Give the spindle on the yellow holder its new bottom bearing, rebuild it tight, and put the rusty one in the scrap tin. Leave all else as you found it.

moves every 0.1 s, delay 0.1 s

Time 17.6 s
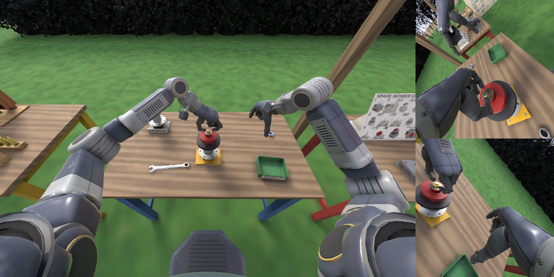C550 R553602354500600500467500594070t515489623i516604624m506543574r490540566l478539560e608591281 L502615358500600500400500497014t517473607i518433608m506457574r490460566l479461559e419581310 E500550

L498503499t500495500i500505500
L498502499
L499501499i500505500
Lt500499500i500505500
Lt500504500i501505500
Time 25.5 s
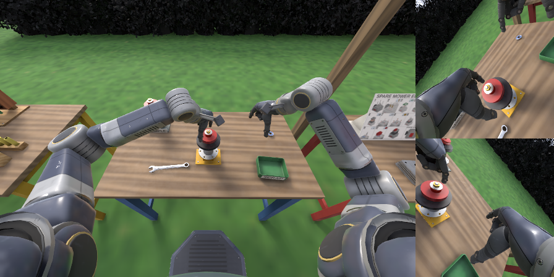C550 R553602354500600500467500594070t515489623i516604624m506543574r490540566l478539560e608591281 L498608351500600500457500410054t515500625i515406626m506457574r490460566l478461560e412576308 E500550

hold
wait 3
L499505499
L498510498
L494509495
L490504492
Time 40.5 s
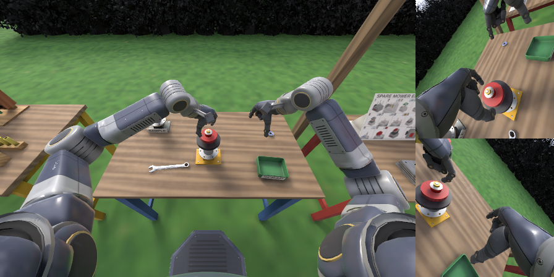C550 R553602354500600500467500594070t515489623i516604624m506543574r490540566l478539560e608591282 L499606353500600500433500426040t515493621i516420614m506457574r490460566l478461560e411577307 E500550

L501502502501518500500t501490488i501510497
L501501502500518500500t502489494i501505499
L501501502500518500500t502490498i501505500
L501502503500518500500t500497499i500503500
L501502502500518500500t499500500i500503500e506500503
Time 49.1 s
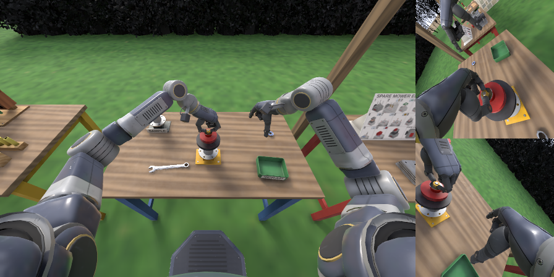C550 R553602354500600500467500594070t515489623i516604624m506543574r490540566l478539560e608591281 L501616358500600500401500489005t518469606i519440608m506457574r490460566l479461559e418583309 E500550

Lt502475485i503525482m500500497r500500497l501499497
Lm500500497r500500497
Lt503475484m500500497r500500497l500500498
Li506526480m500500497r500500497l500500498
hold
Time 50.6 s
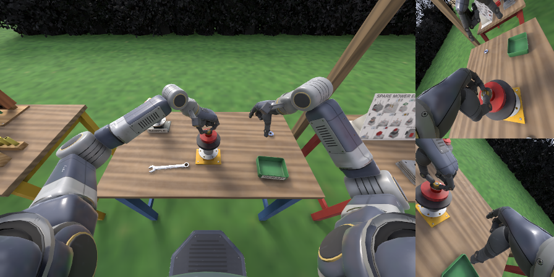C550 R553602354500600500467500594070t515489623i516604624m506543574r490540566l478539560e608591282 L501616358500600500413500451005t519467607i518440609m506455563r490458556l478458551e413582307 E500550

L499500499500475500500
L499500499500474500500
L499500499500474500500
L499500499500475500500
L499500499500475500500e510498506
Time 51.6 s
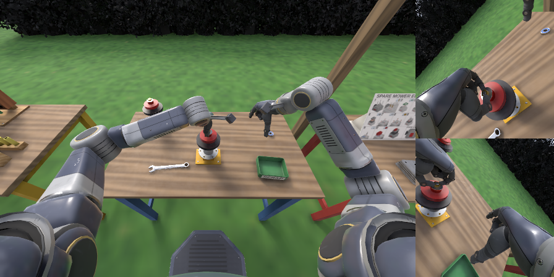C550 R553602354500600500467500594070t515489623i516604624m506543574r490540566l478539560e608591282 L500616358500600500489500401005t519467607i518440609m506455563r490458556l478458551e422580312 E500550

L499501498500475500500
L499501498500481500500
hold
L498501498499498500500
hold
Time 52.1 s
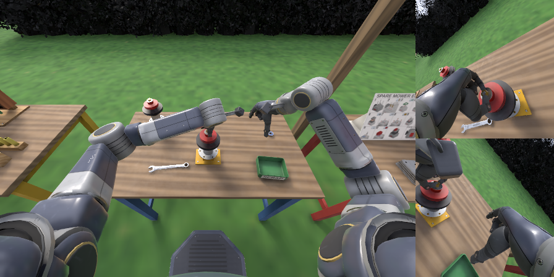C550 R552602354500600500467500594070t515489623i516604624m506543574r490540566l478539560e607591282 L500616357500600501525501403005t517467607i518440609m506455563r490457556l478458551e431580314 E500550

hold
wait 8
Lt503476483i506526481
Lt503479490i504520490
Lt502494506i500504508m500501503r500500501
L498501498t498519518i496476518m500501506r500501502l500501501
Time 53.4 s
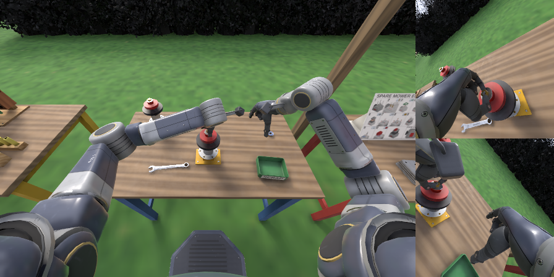C550 R552602354500600500467500594070t515489623i516604624m506543574r490540566l478539560e608591282 L500616357500600501525501403005t517467607i518440609m506455563r490457556l478458551e431580314 E500550

Lt496538516i496459513m500502508r500502506l501502505
Lt496541508i497458507m500501508r500502508
Lt500528500i499464502m500500506l501502507
Lt501513497i501486497r500501504
Li501493498r500500502
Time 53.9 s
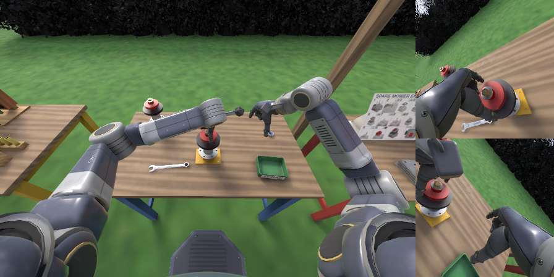C550 R553602355500600500467500594070t515489623i516604624m506543574r490540566l478539560e608591282 L500616358500600501525501403063t514507625i515401625m506457573r490460564l479460557e431580315 E500550

hold
hold
hold
hold
hold
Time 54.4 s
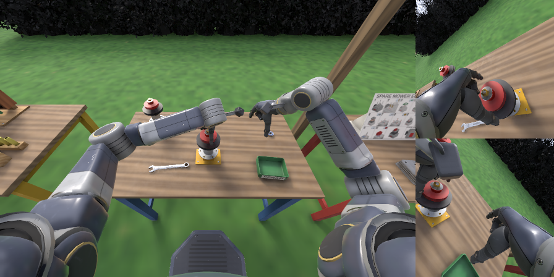C550 R553601354500600500467500594070t515489623i516604624m506543574r490540566l478539560e608591282 L500616357500600500525500403071t515512623i515394623m506456574r490460566l479461559e431580315 E500550

L499490500t500490502i500510502
L499481499500501500500t500489502i500511502e500488503
L499482497500505500500t500492501i500508501
L498488496500509500500t500486502i500513502m500500499r500500499l500500499
L497494495500513500500t500499500i500501500m499500500r500501500l501500500
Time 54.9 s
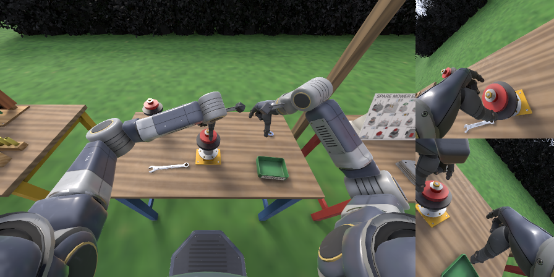C550 R553602354500600500467500594070t515489623i516604624m506543574r490540566l478539560e608591281 L500611357500600500522500402057t515502625i516405625m506456574r490460566l479461559e430577315 E500550

L497497495500516500500m500500501r500500501l500500501
L497498494500517499500m500500501r500500501l500500501
L497498493500517499500
L497498493500516500500e483500494
L498498493500516500500e484499494
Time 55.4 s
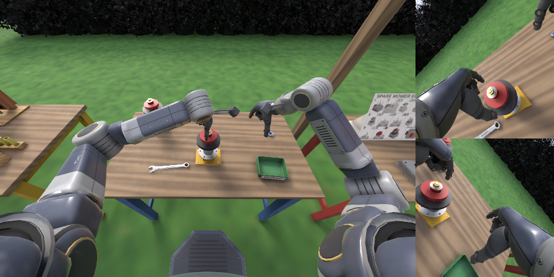C550 R553602354500600500467500594070t515489623i516604624m506543574r490540566l478539560e608591281 L499609354500600500493500400055t515501625i515406625m506456575r490460567l479461560e422578312 E500550

L498498493500516500500
L498499494500516500500
L497499494500516500500
L497498494500514499500
L498498496500508499500
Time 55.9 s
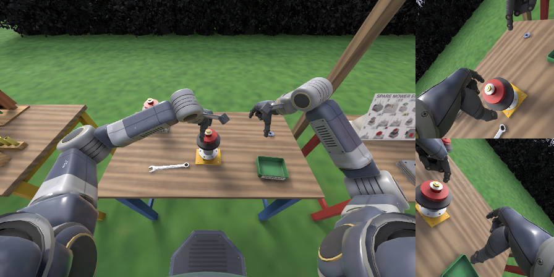C550 R553602354500600500467500594070t515489623i516604624m506543574r490540566l478539560e608591281 L498608352500600500463500407055t515501625i515406625m506456575r490460567l479461560e414578309 E500550

L500499498
hold
L500500499500500500500
hold
hold
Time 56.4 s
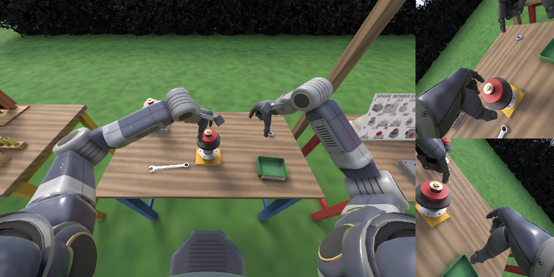C550 R553602354500600500467500594070t515489623i516604624m506543574r490540566l478539560e608591281 L498608351500600500457500410055t515501625i515406625m506456575r490460567l479461560e413579308 E500550

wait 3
L499500499
L499505499
L498510498
L494508495
L490504492e490501494
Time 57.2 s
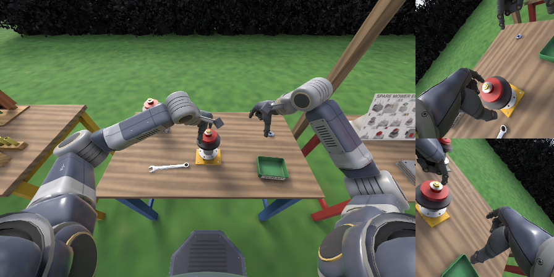C550 R553602354500600500467500594070t515489623i516604624m506543574r490540566l478539560e608591281 L497611350500600500457500410055t515501625i515406625m506456575r490460567l479461560e412581307 E500550

L487501491
L487500490
L493500487i500505501
L500501485i500507502
L507500488
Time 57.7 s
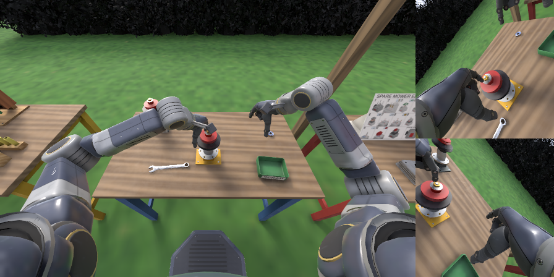C550 R553602354500600500467500594070t515489623i516604624m506543574r490540566l478539560e608591281 L493611346501600500457501410055t515501625i514405625m506456575r490460567l479461560e407582303 E500550

L512500492
L514499499i501500500
L512499505i501498499
L506499509i500496499
L498499512
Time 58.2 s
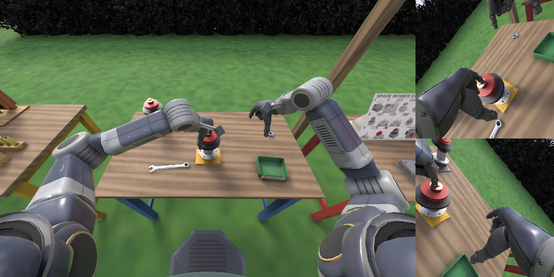C550 R553602354500600500467500594070t515489623i516604624m506543574r490540566l478539560e608591282 L498611345500600500457500410053t515501625i516410626m506456575r490460567l479461560e411582306 E500550

L491499512i499493499
L485500509i497493498e492496496
L482500503i497495499e488498493
L482500496
L489500488i496506501
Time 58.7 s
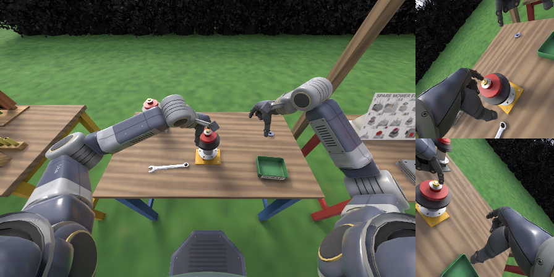C550 R552602354500600500467500594070t515489623i516604624m506543574r490540566l478539560e607591281 L494611348500600500456500410059t515501625i516398624m506456575r490460567l479461560e408581305 E500550

L498500485i497508501
L507500487i499508501
L513500491i501505501
L515500497i503504501
L515500503
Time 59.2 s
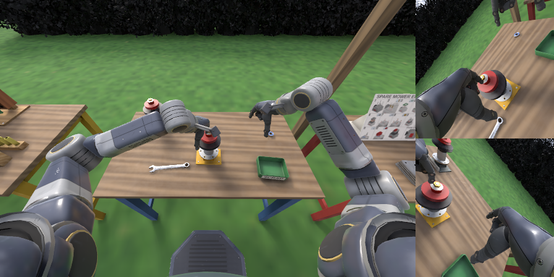C550 R553602354500600500467500594070t515489623i516604624m506543574r490540566l478539560e608591282 L496611343500600501457501410054t515501625i512408625m506456575r490460567l479461560e409582305 E500550

L507499510i503498500
L500500513i502495500
L491500512i500493499
L485499509i499492499
L482499504i498493499e488498494
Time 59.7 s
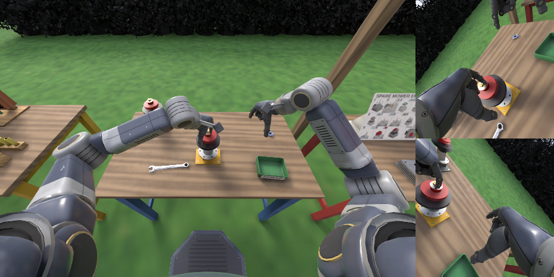C550 R552602355500600500467500594070t515489623i516604624m506543574r490540566l478539560e607591282 L497612347501600500455500411053t515501625i519410626m506456575r490460567l479461560e411582307 E500550

L481499499i494494499
L485500492i492502500
L493500486i494510502
L504500485i497513502
L512500488i501513502
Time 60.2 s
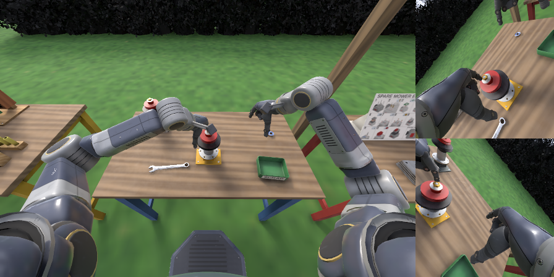C550 R553601354500600500467500594070t515489623i516604624m506543574r490540566l478539560e608591281 L493611345501600501457501410059t515501625i512398623m506456575r490460567l479461560e407581303 E500550

L515500495i503510502
L515501503i503504501
L507500510i502499501
L499499513i501495500
L492499512i500490499
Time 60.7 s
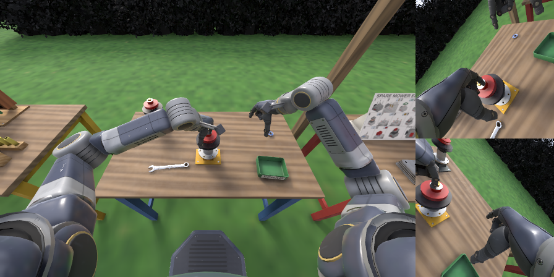C550 R553601355500600500467500594070t515489623i516604624m506543574r490540566l478539560e607591282 L498611346500600500456500410050t515501625i516415627m506456575r490460567l479461560e411581307 E500550

L485500509i499489498
L481500504i498490498e488498493
L480499499i496491498
L484499494i493497499
L491500488i492507501
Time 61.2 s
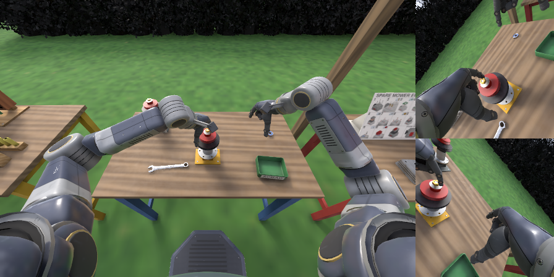C550 R552602355499600500467500594070t515489623i516604624m506543574r490540566l478539560e607591282 L493611347501600500455500411062t515501625i521392622m506456575r490460567l479461560e407581304 E500550

L501500485i494514503
L510500487i497517504
L515501494i501518504
L516502500i503519504
L510502504i504520504
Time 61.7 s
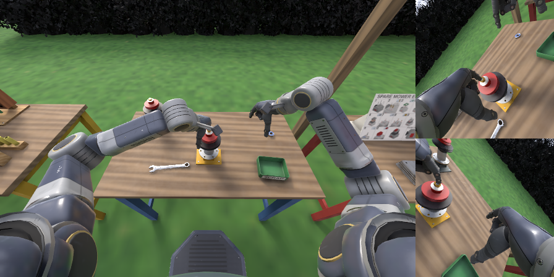C550 R553601354500600500467500594070t515489623i516604624m506543574r490540566l478539560e608591282 L497610345501600502458502409059t515501625i511397623m506456575r490460567l479461560e410581305 E500550

L501504508i504518503
L493504507i504514502
L487505504
L485505499i502508501e489500493
L484506493i501507501
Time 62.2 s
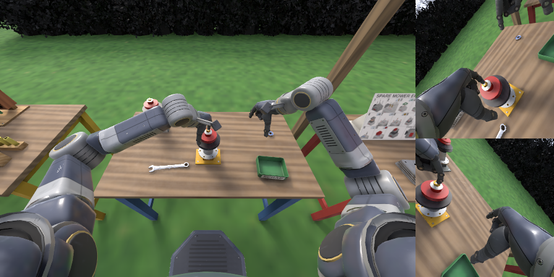C550 R553602355500600500467500594070t515489623i516604624m506543574r490540566l478539560e607591282 L496610349502600502456503410053t515501625i516409626m506456575r490460567l479461560e410581306 E500550

L488506488i500508501
L494505485i499511501
L502504485
L509504487i500519503
L512503491i503521503
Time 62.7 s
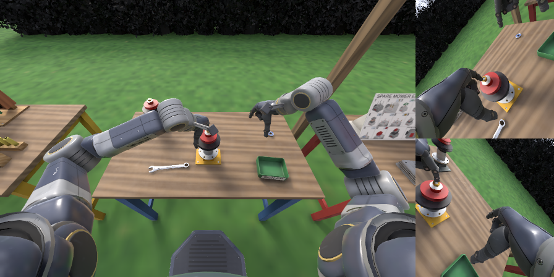C551 R553602354500600500467500594070t515489623i516604624m506543574r490540566l478539560e608591281 L494611345501600502458502409059t515501625i512398623m506456575r490460567l479461560e408582303 E500550

L513503496i506523504
L509503502i506524503
L503504506i506523503
L495505506i506520502
L489505503e492499496
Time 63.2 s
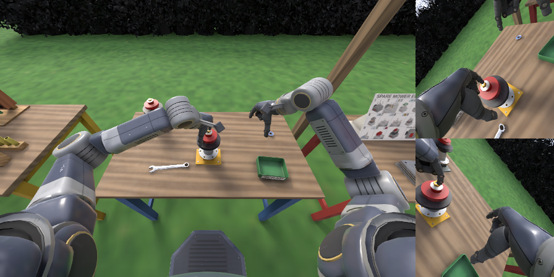C550 R553602354500600500467500594070t515489623i516604624m506543574r490540566l478539560e608591282 L498610348501600502458503409053t515501625i514410626m506456575r490460567l479461560e412581307 E500550

L485506497i503512500
L484506492i501511500
L487506487i500512500
L492505484i498515501
L499504485i497519502
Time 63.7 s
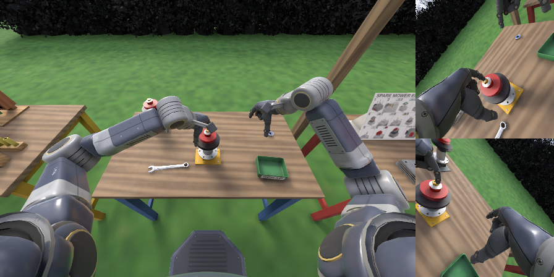C550 R552602354500600500467500594070t515489623i516604624m506543574r490540566l478539560e607591281 L493610346502600502456503410058t515501625i521400625m506456575r490460567l479461560e407582303 E500550

L506504487i496524502
L510503491i497527502
L511503497i498529502
L507503503i501529502
L502504506i503527502
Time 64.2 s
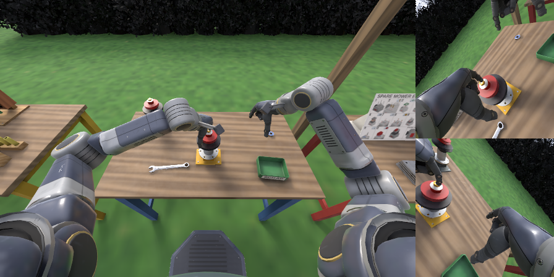C551 R553602354500600500467500594070t515489623i516604624m506543574r490540566l478539560e608591281 L498610346501600502458502410056t515501625i512404624m506456575r490460567l479461560e411581306 E500550

L501505507
L501505507e503497503
L499506505i502513500
L496506503i502507500
L495506501i501502500
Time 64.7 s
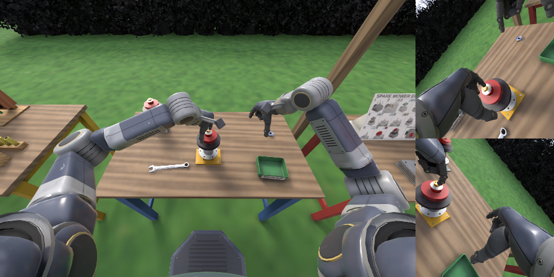C550 R553602354500600500467500594070t515489623i516604624m506543574r490540566l478539560e608591282 L499610351501600502457503410047t515501625i515421626m506456575r490460567l479461560e413580308 E500550

Li501498500
Li500494500
Li500492500
Li499489500
Li499487500
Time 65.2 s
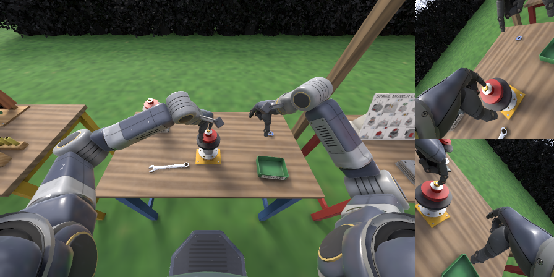C550 R553602355500600500467500594070t515489623i516604624m506543574r490540566l478539560e608591282 L499610352501600502456502410048t515501625i517420626m506456575r490460567l479461560e412580308 E500550

Li498485499
Li499489499
Li499497499
Li500501500
hold
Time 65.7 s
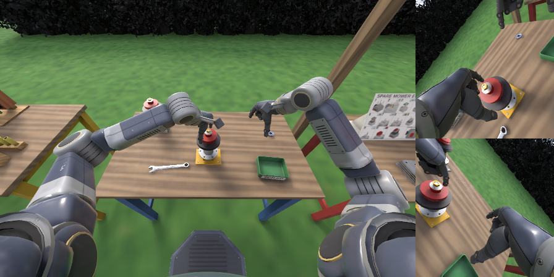C550 R553602354500600500467500594070t515489623i516604624m506543574r490540566l478539560e608591281 L498611351500600500457500410056t515501625i515404625m506456575r490460567l479461560e412580307 E500550

hold
hold
hold
L499500499
hold
hold
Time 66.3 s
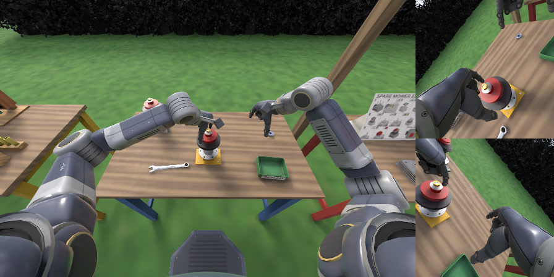C550 R553602354500600500467500594070t515489623i516604624m506543574r490540566l478539560e608591282 L498611351500600500457500410055t515501625i515406625m506456575r490460567l479461560e412580307 E500550

hold
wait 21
L494499494
L489499490
L486500489
L487500490
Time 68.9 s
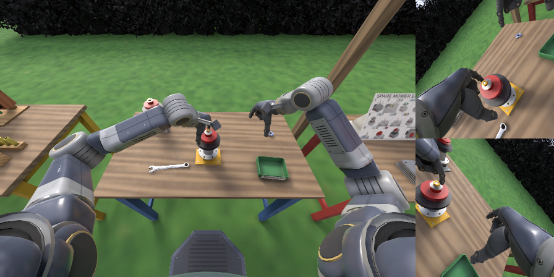C550 R553602354500600500467500594070t515489623i516604624m506543574r490540566l478539560e608591281 L495611349500600500457500410057t515501625i515401625m506456575r490460567l479461560e410581306 E500550

L492500487i500507501
L499500485i501507501
L507500486i502507502
L513499491i502504501
L516499497e511495509
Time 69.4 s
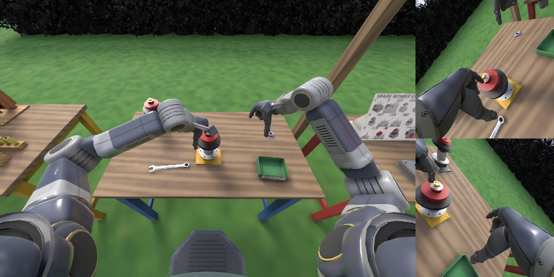C550 R553601354500600500467500594070t515489623i516604624m506543574r490540566l478539560e608591282 L494611344500600500457500410054t515501625i514408626m506456575r490460567l479461560e408582304 E500550

L513500504i500499500
L506500509i500497500
L499499512
L492499511i499497499
L486500508i497497499
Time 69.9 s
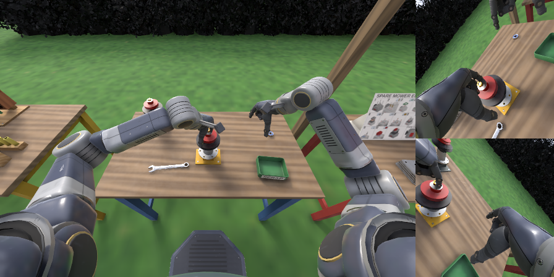C550 R553602354500600500467500594070t515489623i516604624m506543574r490540566l478539560e607591282 L498611347500600500456500410055t515501625i518407626m506456575r490460567l479461560e412581307 E500550

L483500501
L485499493i497505500
L492499486i499506501
L499499484
L507500488i501503501
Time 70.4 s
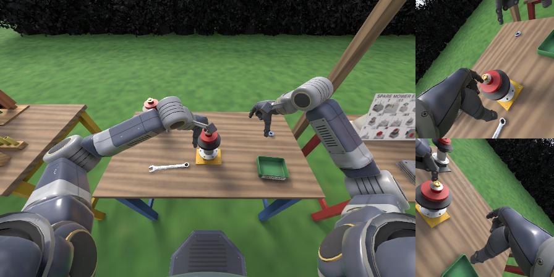C550 R553601354500600500467500594070t515489623i516604624m506543574r490540566l478539560e608591282 L493611345501600500457500410055t515501625i513406625m506456575r490460567l479461560e408582303 E500550

L512500493i502501500e509495507
L513500499i502499500
L511499505i501498500
L505499509
L500499512
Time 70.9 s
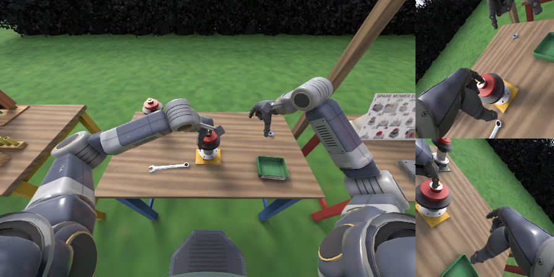C550 R553602354500600500467500594070t515489623i516604624m506543574r490540566l478539560e608591282 L498611345500600500457500410054t515501625i516407626m506456575r490460567l479461560e411581306 E500550

L499500513i499498500
L499500512i498498499
L498499508
L497499505i499500500
L497499502i500501500
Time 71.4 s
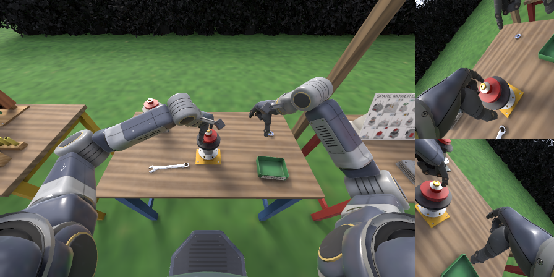C550 R553602354500600500467500594070t515489623i516604624m506543574r490540566l478539560e608591281 L498611351500600500457500410056t515501625i515405625m506456575r490460567l479461560e413581307 E500550

hold
hold
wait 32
L502500505t500496500i500505500
L505500511i500506500
L506499513t500496500i500506500
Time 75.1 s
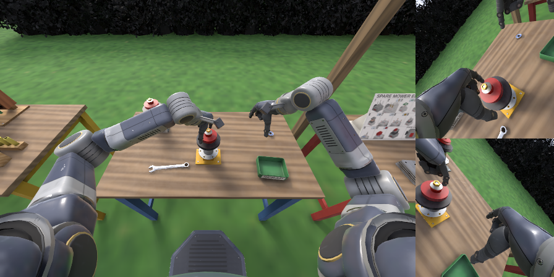C550 R553602354500600500467500594070t515489623i516604624m506543574r490540566l478539560e608591282 L498611352500600500457500410054t515500625i515407625m506456575r490460567l479461560e413581307 E500550

L506499512t499496500i500506500
L503499507t499496500i500506500
L501499501t500496500i500506500
Lt500496500i500505500
Li500505500
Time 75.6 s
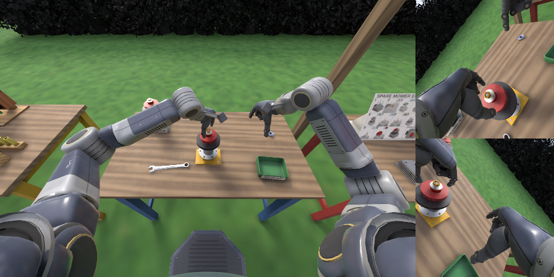C550 R553602354500600500467500594070t515489623i516604624m506543574r490540566l478539560e608591281 L501611357500600500457500410042t515494625i515417625m506456575r490460567l479461560e416580309 E500550

Lt500497500i500505500
Lt500497500i500505500
Lt500496500i500505500
Lt500496500i500505500
Lt500496500i500504500
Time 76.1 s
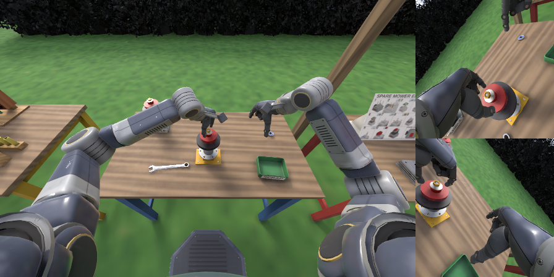C550 R553602354500600500467500594070t515489623i516604624m506543574r490540566l478539560e608591281 L501611357500600500457500410033t515489625i515425625m506456575r490460567l479461560e416580309 E500550

Lt500496500i500504500
Lt500495500i500504500
Lt500495500i500504500
Lt500495500i500504500
Lt500495500i500504500
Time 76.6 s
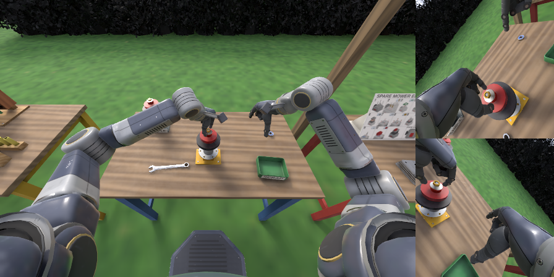C550 R553602354500600500467500594070t515489623i516604624m506543574r490540566l478539560e608591282 L501611357500600500457500410024t515482625i515431625m506456575r490460567l479461560e416580309 E500550

Lt500495500i500505500
Lt500495500i500505500
Lt500495500i500505500
Lt500494500i500505500
Lt500494500i500501500
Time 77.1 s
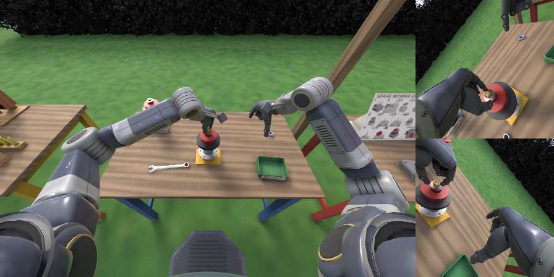C550 R553602354500600500467500594070t515489623i516604624m506543574r490540566l478539560e608591282 L501611357500600500457500410013t515475625i515437626m506456575r490460567l479461560e416580309 E500550

Lt500494500
Lt500495500
hold
Lt500495498i501507498m500500499r500500499l500500499
Lt501491497i502513496m500500497r500500497l501500497
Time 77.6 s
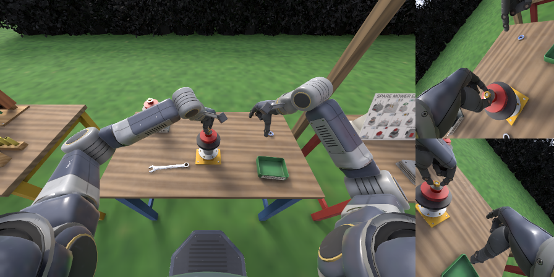C550 R553602354500600500467500594070t515489623i516604624m506543574r490540566l478539560e608591282 L501611357500600500457500410006t515468625i515437626m506456575r490460567l479461560e416580309 E500550

Lt501487495i503516494
Li502514495m500500497r500500497l501499497
Lt501487496m500500497r500500497l501500497
Lm500500497r500500497
Lm500500497r500500497l500500498
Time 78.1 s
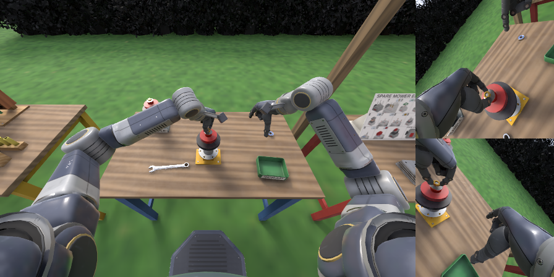C550 R553602354500600500467500594070t515489623i516604624m506543574r490540566l478539560e608591281 L501611357500600500457500410004t515468624i516440625m506456571r490460562l479461556e416580309 E500550

hold
Lm500500497r500499497l500500498
hold
Lm500500497r500499498l500499498
hold
L499497499m500500497r500499498
